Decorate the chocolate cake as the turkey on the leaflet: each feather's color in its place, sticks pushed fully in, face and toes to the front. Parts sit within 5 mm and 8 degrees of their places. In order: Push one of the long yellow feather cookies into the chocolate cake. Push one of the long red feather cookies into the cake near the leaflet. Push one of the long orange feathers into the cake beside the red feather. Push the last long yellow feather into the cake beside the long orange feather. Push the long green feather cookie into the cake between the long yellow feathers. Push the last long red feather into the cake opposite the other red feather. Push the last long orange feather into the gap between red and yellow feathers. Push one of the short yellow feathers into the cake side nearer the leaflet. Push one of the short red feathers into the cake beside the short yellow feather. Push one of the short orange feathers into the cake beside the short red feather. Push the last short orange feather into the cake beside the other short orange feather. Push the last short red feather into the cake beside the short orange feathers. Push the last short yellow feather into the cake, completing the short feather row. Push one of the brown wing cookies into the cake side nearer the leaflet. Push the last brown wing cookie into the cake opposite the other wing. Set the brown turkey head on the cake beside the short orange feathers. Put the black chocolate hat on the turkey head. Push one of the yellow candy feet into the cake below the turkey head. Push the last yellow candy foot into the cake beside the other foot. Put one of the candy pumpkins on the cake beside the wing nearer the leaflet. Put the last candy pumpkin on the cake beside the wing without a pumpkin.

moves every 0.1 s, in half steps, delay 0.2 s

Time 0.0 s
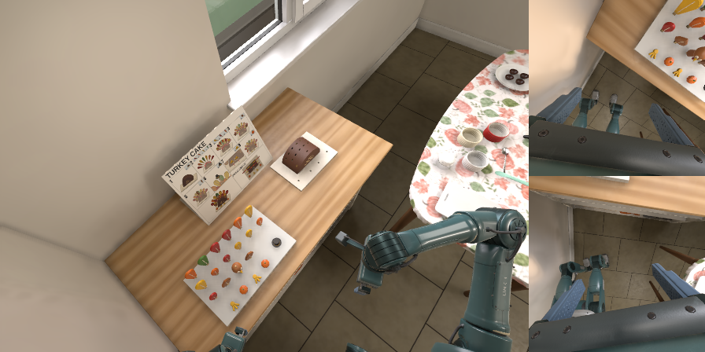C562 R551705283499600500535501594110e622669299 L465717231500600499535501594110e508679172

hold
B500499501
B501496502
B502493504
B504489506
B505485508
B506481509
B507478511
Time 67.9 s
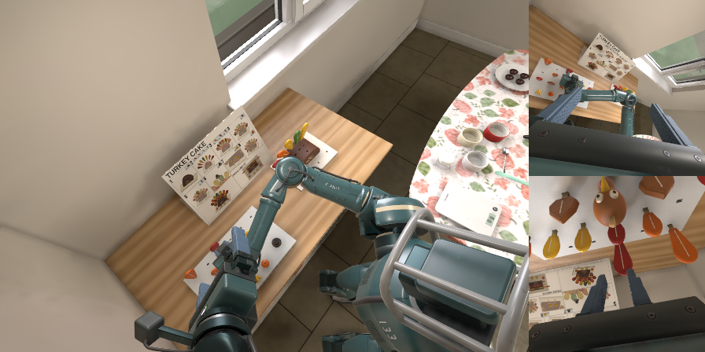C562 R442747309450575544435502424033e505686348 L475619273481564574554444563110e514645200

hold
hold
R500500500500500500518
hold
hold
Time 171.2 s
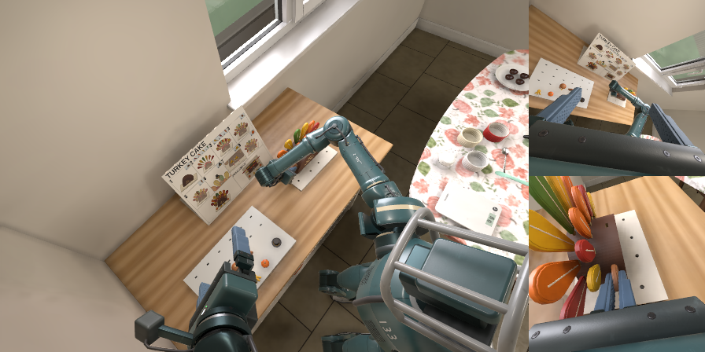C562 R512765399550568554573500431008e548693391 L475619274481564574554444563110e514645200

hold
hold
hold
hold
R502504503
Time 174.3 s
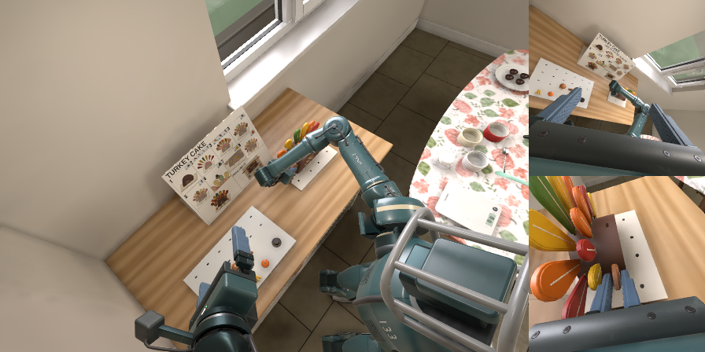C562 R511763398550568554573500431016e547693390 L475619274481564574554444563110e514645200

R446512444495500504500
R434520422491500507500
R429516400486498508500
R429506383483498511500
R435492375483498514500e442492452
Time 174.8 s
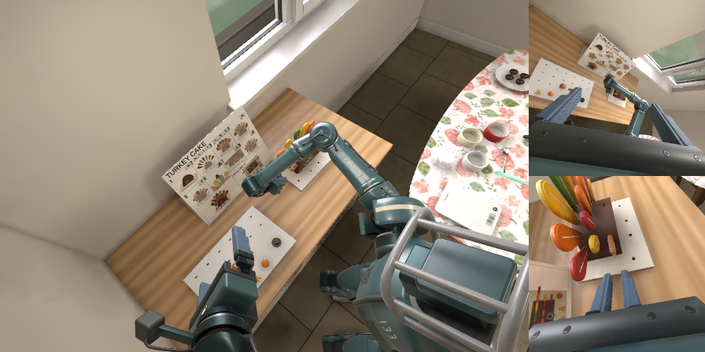C562 R498763384548571551573500431016e534692384 L475619274481564574554444563110e514645200

R440484372481498515500e445488449
R441478373481498515500
R443476372481498515500
R446476372481498515500
R446476372481498515500
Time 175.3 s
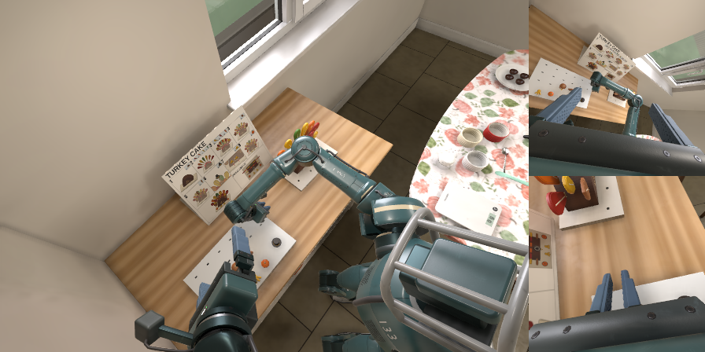C562 R480760350539583539574497433016e518691370 L475619274481564574554444563110e514645200

R448478376484500512500
R450482381486500511500
R461490401489498509500
R472500428494498505500
R488514461497500502500
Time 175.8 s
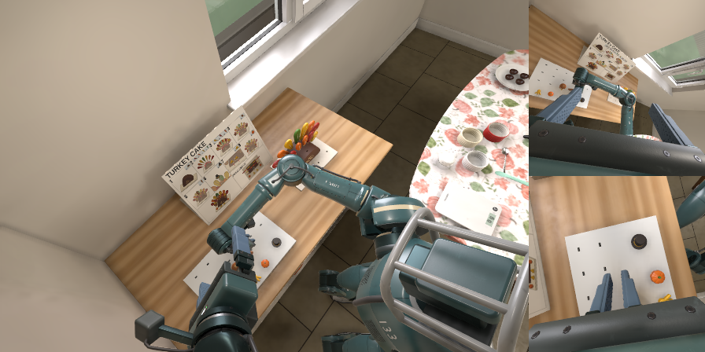C562 R467754316528592526575496434016e506690352 L475619274481564574554444563110e514645200

R498520484
R500514497
hold
hold
hold
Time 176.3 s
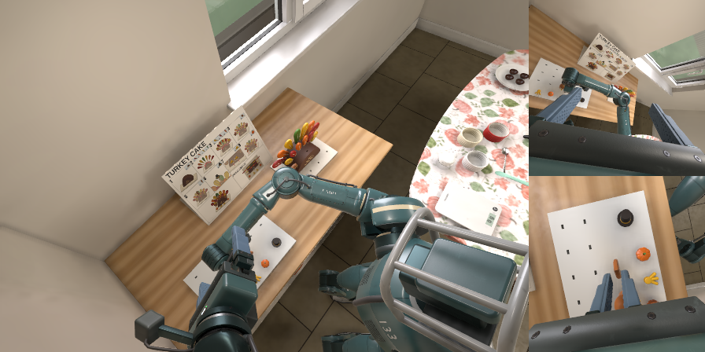C562 R463757305526594523576495435016e503692344 L475619274481564574554444563110e514645200

hold
R500498500
R499498498
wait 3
R504516505501500502503
R509534508
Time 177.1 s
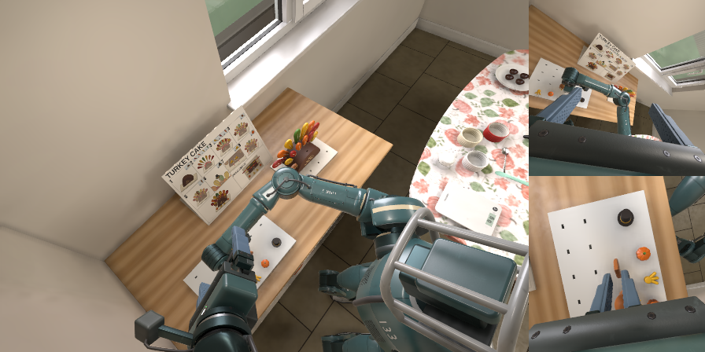C562 R463757305525594523576496435016e503692344 L475619274481564574554444563110e514645200

R513546510e506514513
R513546510498500501500e504510512
R509532508e503510510
R504518505
hold
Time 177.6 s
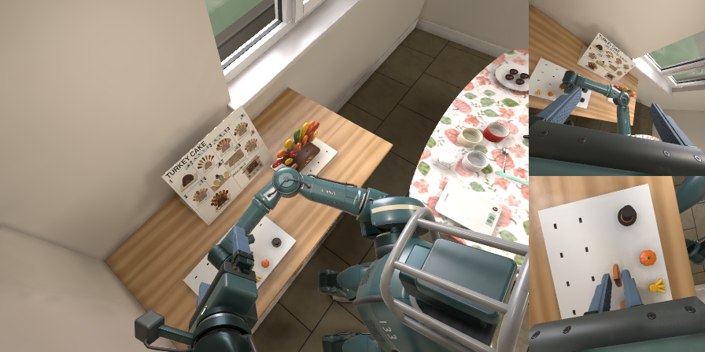C562 R465765307525594523576496435019e503695346 L475619274481564574554444563110e514645200

R501504502
hold
hold
R500500500500500500494
hold
hold
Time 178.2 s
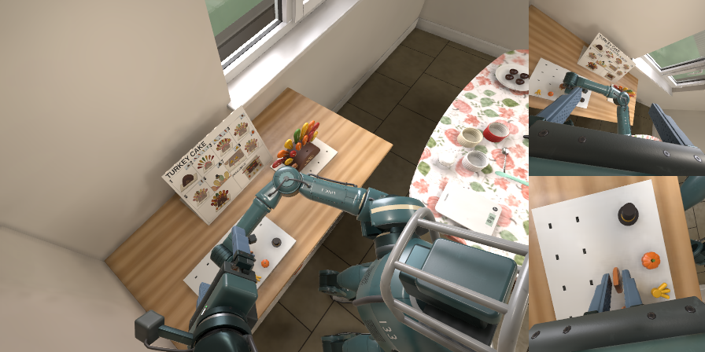C562 R466768308524594523576496435019e504696347 L475619274481564574554444563110e513645200

R500500500500500500496
hold
R500500500500500500497
hold
hold
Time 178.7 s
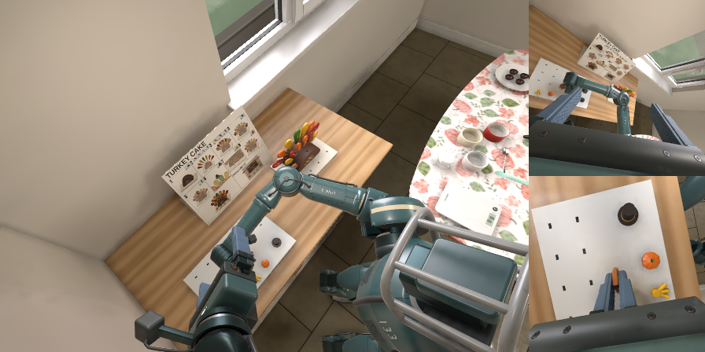C562 R466768308524594523576496435009e504696347 L475619274481564574554444563110e514645200

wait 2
R500478500
R500460503
R506456511
R517466525498500501500
R535474548495500504500
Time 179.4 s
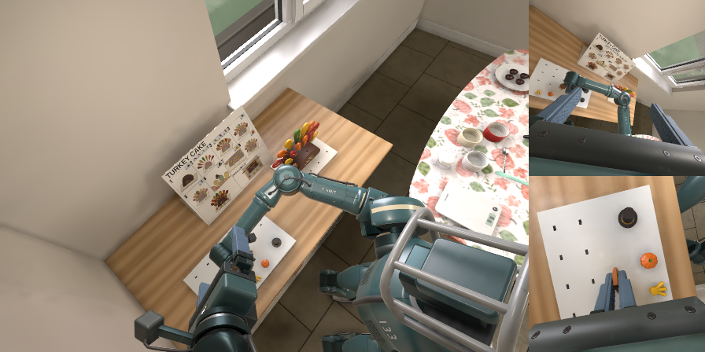C562 R466765308524594523576496435008e504694348 L475619274481564574554444563110e513645200

R552482569493500508500
R565488586490502510500
R571490594487502513500
R578494599486502514500
R578496599484502515500
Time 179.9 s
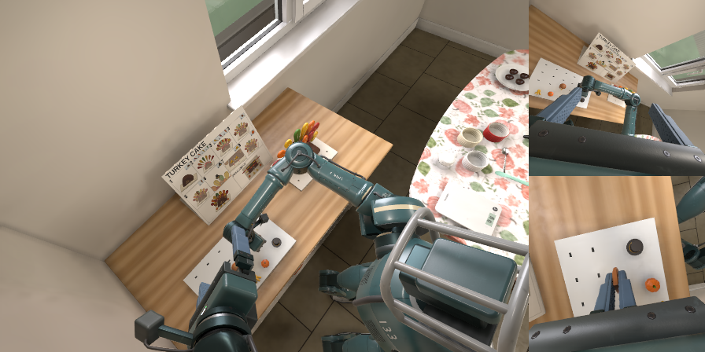C562 R476757323519597518575497434008e516690368 L475619274481564574554444563110e513645200

R576496600484502515500
R576496600482502516500
R575496599481502518500
R575496599482502519500
R575496599482502519500
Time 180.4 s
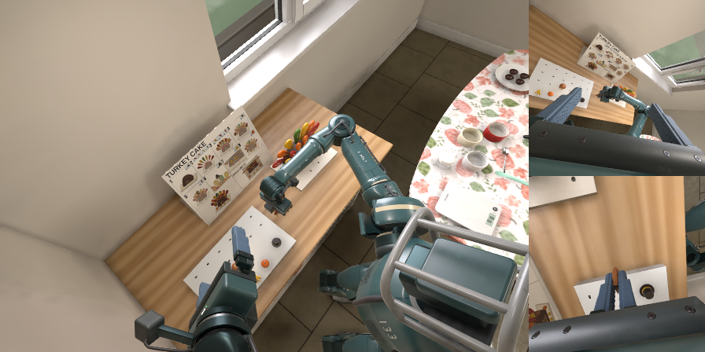C562 R496755350504600503575498434008e554694393 L475619274481564574554444563110e513645200

R577496598481502518500e658536480
R575496596481502518500e644542466
R574494597481502518500e622542458
R574494597481502518500e595534456
R577494598481502518500e578530457
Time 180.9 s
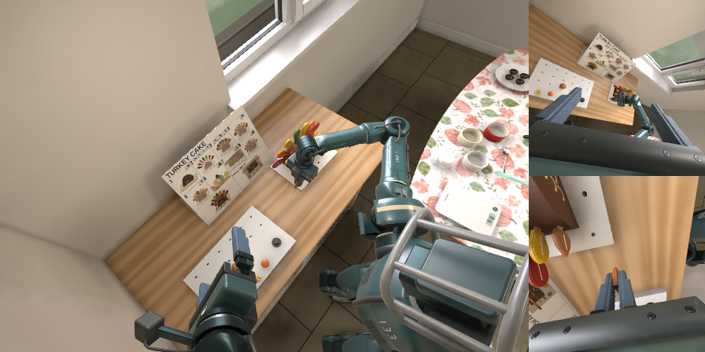C562 R516754377486598485574500432008e599703393 L475619274481564574554444563110e514645200

R575494599482500519500e554524465
R573494600484500518500e534518476
R572494601482500516500e510516490
R569498604484500515500e491506505
R559506604487500513500e472500517
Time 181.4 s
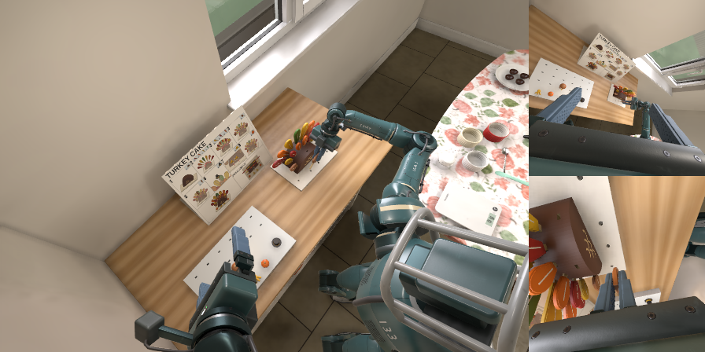C562 R537752404469590469572501431008e617711383 L475619273481564574554444563110e514645200

R547514605489500511500e449494532
R522526592490500510500e433490538
R500536574493500508500e423490538
R487534545
R484526518
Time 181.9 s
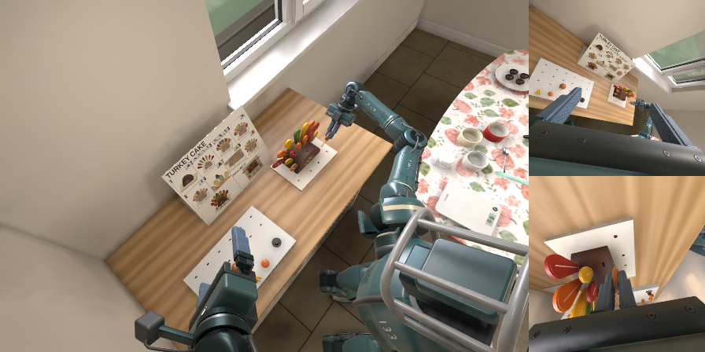C562 R551754431458580457572501430008e608711388 L475619274481564574554444563110e514645200

R487514503
hold
hold
R498500501
hold
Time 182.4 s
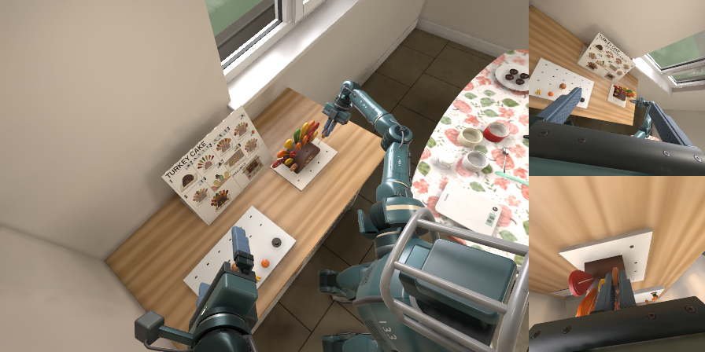C562 R548760437457579457572501431008e600710391 L475619274481564574554444563110e514645200

hold
R496504498
R493506495500502500500
R493506495
R498504497
R495504497
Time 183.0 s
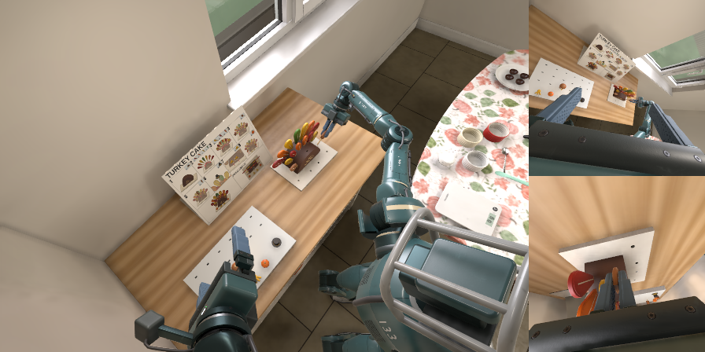C562 R547761436457579457571501430008e600710391 L475619274481564574554444563110e514645200

R493506495
R494506492
R494506492498500501500
R492506493
R492506493
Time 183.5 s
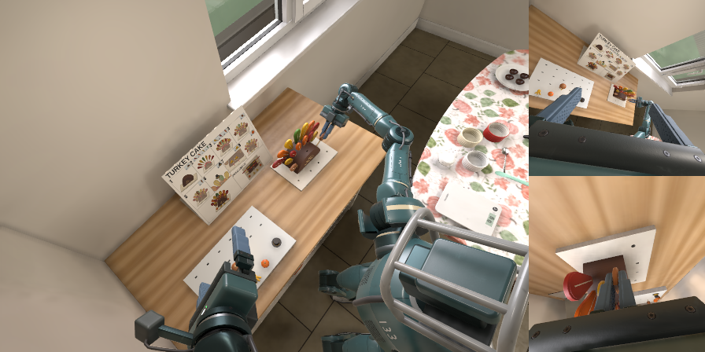C562 R546762435457579457571501430008e601711391 L475619274481564574554444563110e514645200

R494506492
R494506492
R492506493
R493506495
R493506495
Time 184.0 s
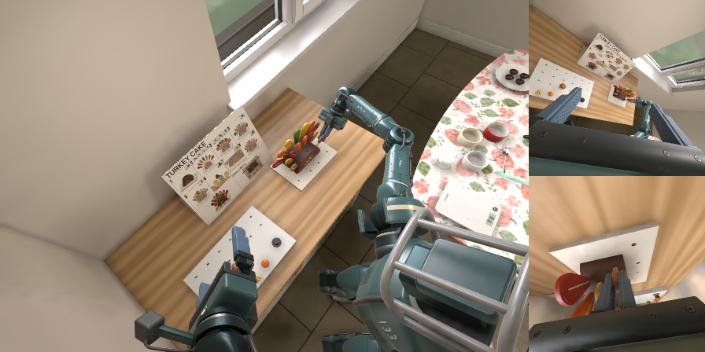C562 R544764433457579457571501430008e602712390 L475619274481564574554444563110e514645200

R494506492
R494506492
R496504495
hold
R500500500
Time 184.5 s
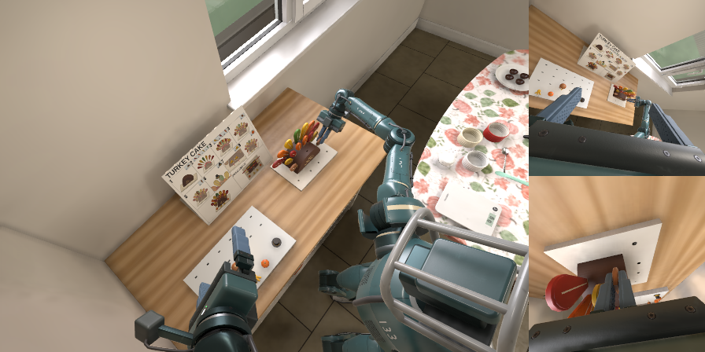C562 R542765431456579457571501430008e602713390 L475619274481564574554444563110e514645200

hold
hold
hold
hold
hold
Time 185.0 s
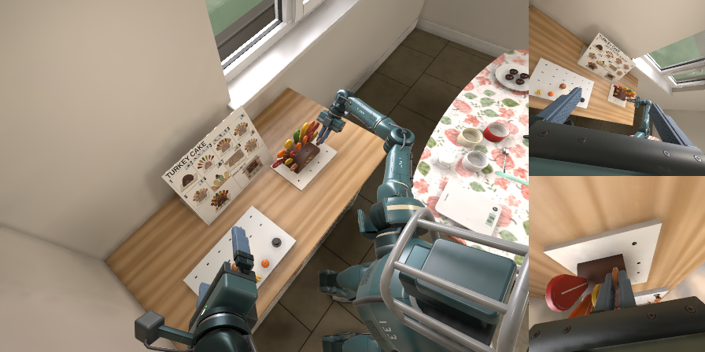C562 R542765431456579457571501430008e602713390 L475619274481564574554444563110e514645200

R498500501500500500508
hold
hold
hold
hold
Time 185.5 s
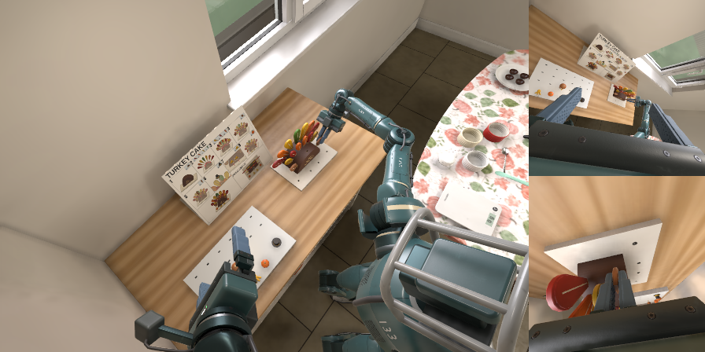C562 R542765431457579456571501430008e602712390 L475619274481564574554444563110e514645200

hold
hold
hold
hold
R511486507
R521468517
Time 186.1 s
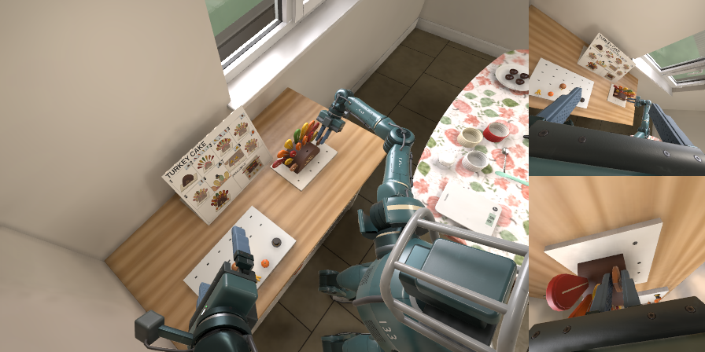C562 R542765432457579457571501430016e602712390 L475619274481564574554444563110e514645200

R524460514
R517464502
R501472476503496500500
R485476446508492501500
R465476416515486503500e557518468
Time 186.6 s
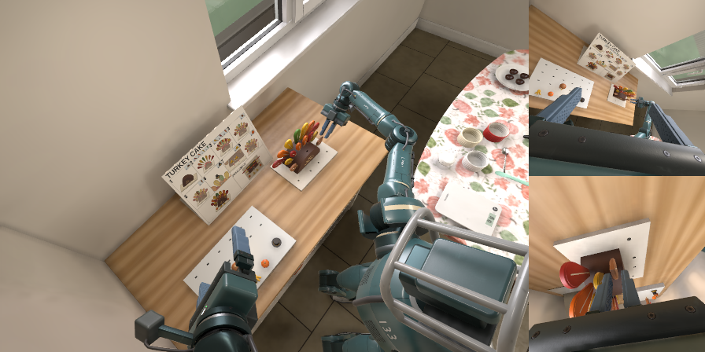C562 R546757433457579457571501430016e603710390 L475619274481564574554444563110e514645200

R448476396519480505500e549518469
R436480390522476506500e532508480
R429486388525474506500e515502490
R425488388528470506500e498500501
R425490388528466503500e478492514
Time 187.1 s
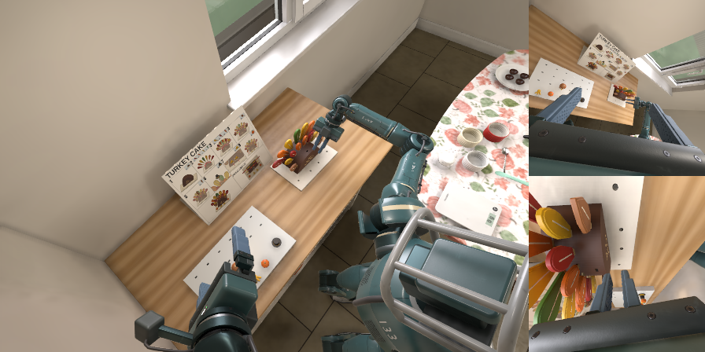C562 R534752408460584464582515445016e615713384 L475619273481564574554444563110e514645200

R424492390528464503500e461484525
R425494391529462505500e446478532
R425494391530460502500e427470540
R424494390531460501500e401464542
R422494391530458499500
